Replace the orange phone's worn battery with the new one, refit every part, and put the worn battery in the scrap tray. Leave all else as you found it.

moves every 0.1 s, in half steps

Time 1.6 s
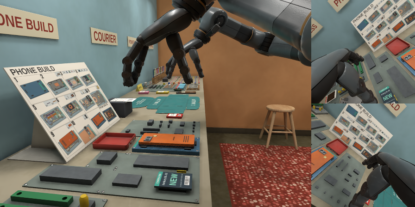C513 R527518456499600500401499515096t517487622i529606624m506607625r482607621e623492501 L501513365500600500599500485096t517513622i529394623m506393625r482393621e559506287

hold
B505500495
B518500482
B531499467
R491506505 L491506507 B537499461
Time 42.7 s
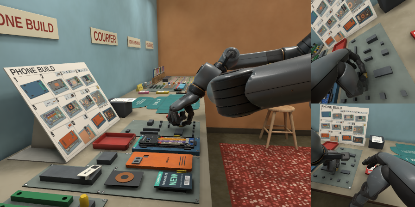C513 R549543483482585450405499533096t517487622i529606623m506607625r482607621e669502495 L521569452503600500599497513000t517465608i525444609m506455563r486457556e542521364

L501512498
L500504500
hold
L500500500
Lt502493497i500506497
Lt501498499i500502499
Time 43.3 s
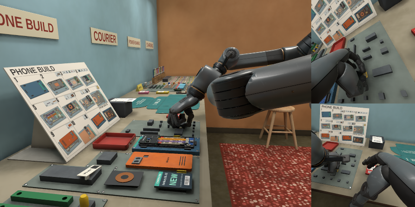C513 R549543483482585450405499533096t517487622i529606623m506607625r482607621e669502495 L521571452504600500599496513000t517465608i525444610m506455563r486457556e542522363

Lt500501500i500499500
Lt500502500i500498500
Lt500503500i500497500
Lt500504500i500495500m500501502r500501502
hold
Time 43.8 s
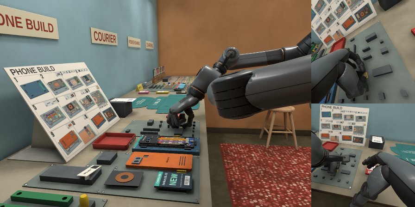C513 R549543483482585450405499533096t517487622i529606623m506607625r482607621e669502495 L521571452504600500599496513004t517468608i525441609m506455563r486457556e542522363

Li500498500
Lt500499500m500500505r500501504
Lm500500506r500501505
L500498500t500498499m500501507r500501506
L500492500m500500505r500501505e497492501
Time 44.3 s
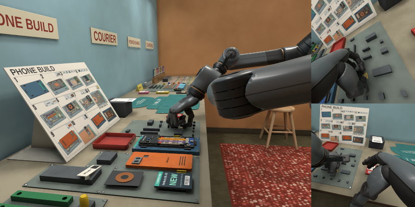C513 R549543483482585450405499533096t517487622i529606623m506607625r482607621e669502495 L521571452504600500599496513004t517469608i525439609m506456571r487459563e542522363

L500484500m500500504e494480500
L500480500r500500502e492474499
L500482500e494476500
Lr500500501
hold
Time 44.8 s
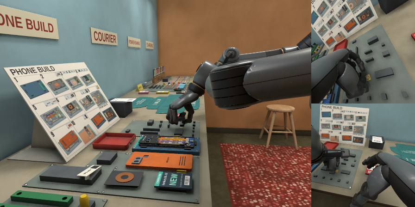C513 R549543483482585450405499533096t517487622i529606623m506607625r482607621e669502495 L521567452504600500599496513003t517468607i525439609m506456575r487460566e541517363

hold
L495484491t500506500i501495499e490478492
L486470481502502501500t500512501i501489499e480464474
L469470459502506501500t500515501i501485500e472474452
L454480438502508501500t500514503i501487502e468484430
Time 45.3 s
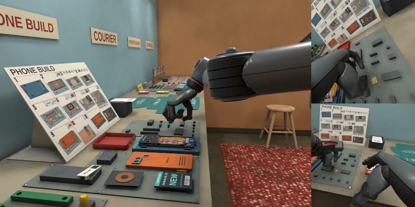C513 R549543483482585450405499533096t517487622i529606623m506607625r482607621e669502495 L518562448503600501599497511019t517478608i526429609m506456575r487460567e537512358

L445490423502508501500t500509501
L441496419502508501500t500504501
L441498419502508501500
L442500422504510502500
L445504425504510500500
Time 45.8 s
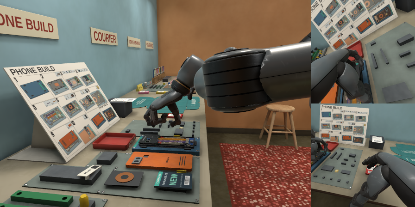C513 R549543483482585450405499533096t517487622i529606623m506607625r482607621e669502495 L502561427502600504600498503031t517487610i527421611m506456575r487460567e531512334

L449508431502508501500
L462512450502504501500
L476516468502502501500
L489512485500502500500
hold
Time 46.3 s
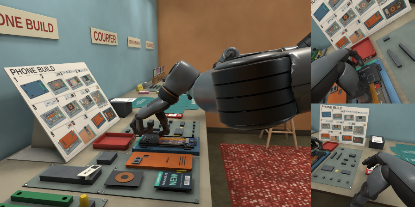C513 R549543483482585450405499533096t517487622i529606623m506607625r482607621e669502495 L493564415502600505600498498031t517487610i527421611m506456575r487460567e531513321

hold
hold
L500504500
L500510500500498500500
L500514500
L500512500
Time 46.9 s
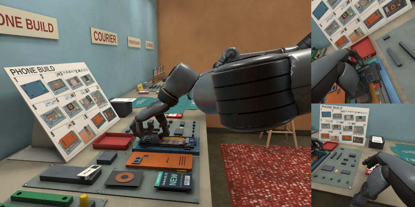C513 R549543483482585450405499533096t517487622i529606623m506607625r482607621e669502495 L493566415502600505600498499031t517487610i527421611m506456575r487460567e532514321

L500508500
hold
L500504500
Lt500501500
Lt500498498i500503498
Lt500495498i499505498
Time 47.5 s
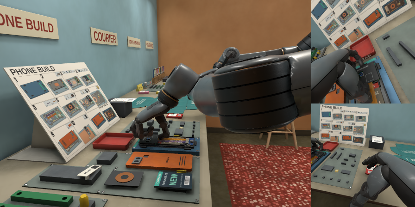C513 R549543483482585450405499533096t517487622i529606623m506607625r482607621e669502495 L493566415502600505600498499030t517486608i527422610m506456575r487460567e532514321

Li500500499
Lt500495500i500499501
Lt501496500i500505499m500500499r500500499
Lt501497500m500500498r500500498
hold
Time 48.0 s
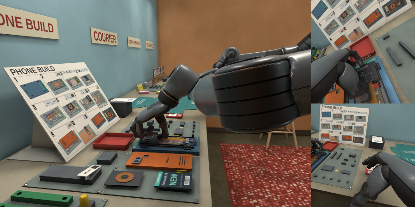C513 R549543483482585450405499533096t517487622i529606623m506607625r482607621e669502495 L493566415502600505600498499026t517483608i527424609m506456573r487460565e532514321

Lm500500498r500500498
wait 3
L500500500
L500496500
L500492500
L500488500t500496498
